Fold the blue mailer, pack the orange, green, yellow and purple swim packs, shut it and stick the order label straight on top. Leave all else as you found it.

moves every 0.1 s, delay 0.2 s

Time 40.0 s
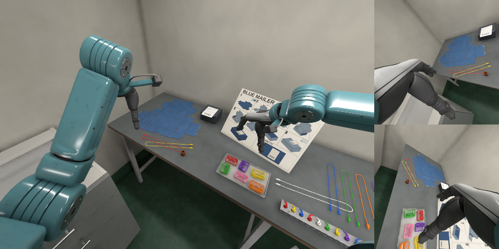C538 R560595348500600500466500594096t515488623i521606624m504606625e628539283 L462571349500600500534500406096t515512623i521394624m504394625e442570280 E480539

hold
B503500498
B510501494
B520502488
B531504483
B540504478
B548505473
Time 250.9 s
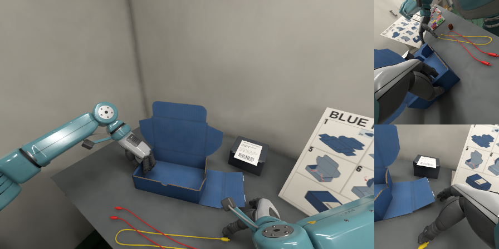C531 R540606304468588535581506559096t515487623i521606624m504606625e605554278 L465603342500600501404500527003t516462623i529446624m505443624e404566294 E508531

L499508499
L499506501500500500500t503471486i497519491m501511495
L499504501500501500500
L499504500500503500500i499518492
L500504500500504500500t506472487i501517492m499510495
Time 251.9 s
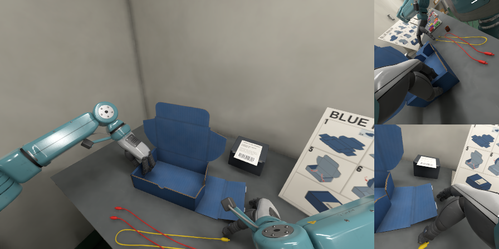C531 R540606304468588535581506559096t515487623i521606624m504606625e605553278 L465603341501600501406500533003t513462623i523444625m504442625e405566294 E508531

L499504498500504500500
hold
hold
L499504499500501501500
hold
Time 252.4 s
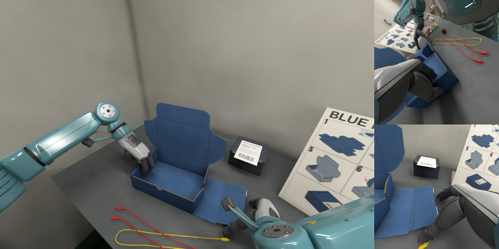C531 R540606304468588535581506559096t515487623i521606624m504606625e605553278 L464603341501600501408501539003t513462623i522444625m504443624e406566295 E508531

Lt507471486
hold
L500506499
L500508499
L499511499
L499514499t508471486
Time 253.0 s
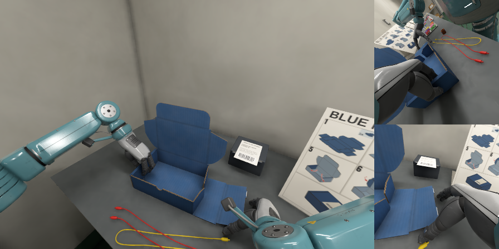C531 R540606304468588535581506559096t515487623i521606624m504606625e605554278 L464603341501600501408500539003t513462623i522444624m504443624e406566295 E508531

L499516499t506471486i498518491m500509496
R500501501 L499517499
L499517499
hold
hold
L498518499
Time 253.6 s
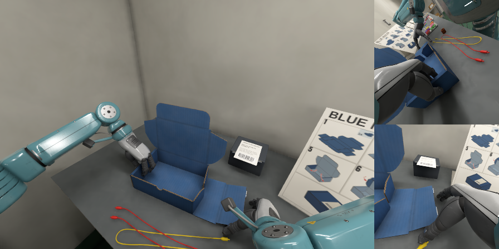C531 R540606304468588535581505559096t515487623i521606624m504606625e605554278 L465604342501600502408500539003t514462623i525445624m504443624e406566295 E508531

hold
L498519498
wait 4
Li495517492
hold
hold
hold
L499518501
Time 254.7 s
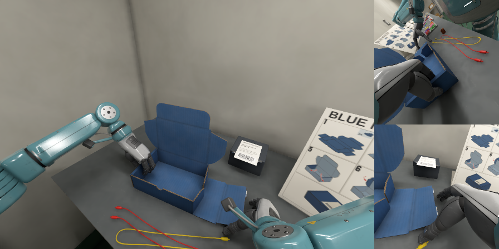C531 R540606304468588535581505559096t515487623i521606624m504606625e605554279 L464604341501600502408500539003t512462623i518444624m503443624e406567295 E508531

L499519501
hold
hold
hold
hold
hold
hold
hold
hold
hold
hold
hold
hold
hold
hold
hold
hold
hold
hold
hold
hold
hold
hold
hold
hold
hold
L499519500
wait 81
R496501497499500501500e497498503
R492500493498500502500
R490500491498500503500
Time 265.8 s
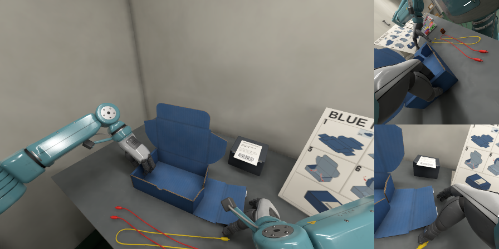C531 R540606304468588535581506559096t515487623i521606624m504606625e605554279 L464604341502600503408500540003t512462623i517444623m503444624e406567295 E508531

R490500492498500502500
R489498497498501501500
R487497501498500501500
R486497505499500501500
R486497507
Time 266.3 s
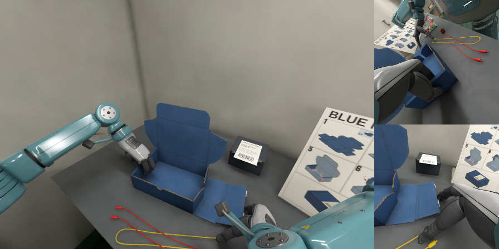C531 R534605300465588533581510558096t515487623i521606624m504606625e601554281 L464604341502600503408500540003t512462623i517444623m503443624e405567295 E508531

R483499509e483497508
R481501510
R480499511500500500500i502497502 L499520501
R481496510500500499500i501497501
R481491509499501497500i501496501
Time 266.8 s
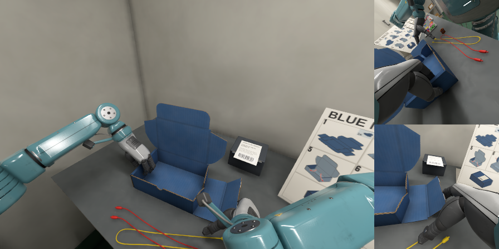C531 R527604303465588533581511557096t515487623i520607623m504606625e593554285 L464605341502600503408500540003t512462623i517444623m503443624e406567295 E508531

R481487509499501495500i501497501
R480485511498500494500e472486509
R479484512497499492500i501502499e470479508
R478485514496497490500i501502499e471473507
R477487515494494490500i502503499e472475504
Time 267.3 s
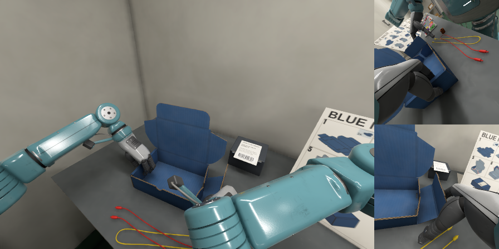C531 R517597307473591532583505556096t515487623i520603625m504606625e580551290 L464604341502600503408500540003t512462623i517444623m503444623e406567295 E508531

R477489516493493489500
R478491517493492488500i502504499
R479495517494491487500i502504498
R480500516494490487500i502504499
R482505514495489487500
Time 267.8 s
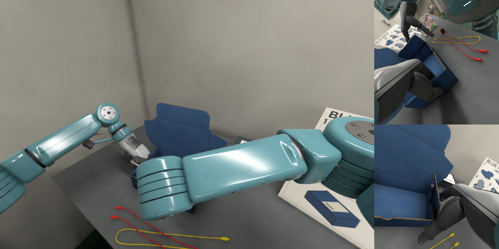C531 R507590313490597520577495564096t515487623i521605624m504606625e565540292 L465604341502600503408500540003t512462623i517444623m503444623e406567295 E508531

R485508513496489488500i501501500
R491507509498493493500i502498501
R496504505499497498500i502497501
Ri502496501
Ri501496501
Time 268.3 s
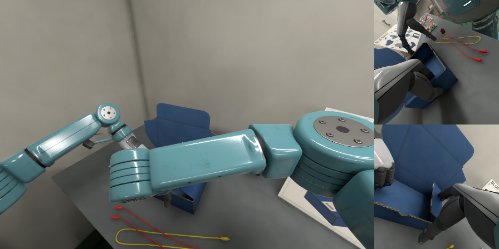C531 R501592318506599513565486575096t515487623i521610623m504607625e553537291 L465604341502600503408500540003t512462623i517444623m503444623e406567295 E508531

Ri501495502
R498504501497498500500i501495502
R496505499492495500500i501494502
R493507498489493500500i501494502
R492510497491494499500i500493502
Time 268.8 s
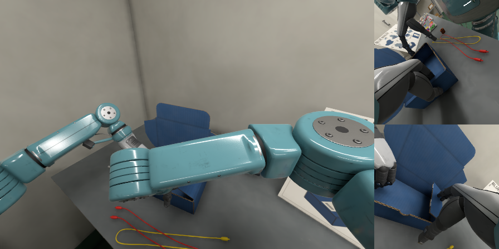C531 R500592318507599511563487577096t515488623i522608623m504607625e552537291 L464604341502600503408500540003t512462623i517444623m503444623e406567295 E508531

R492512495493495498500i500494501m501496500
R492514494494497497500i499499501m501495501
R494516494493499498500i499504499m501493501
R497517494491500498500i499505499m500493502e494506499
R501518496490500498500m500494502
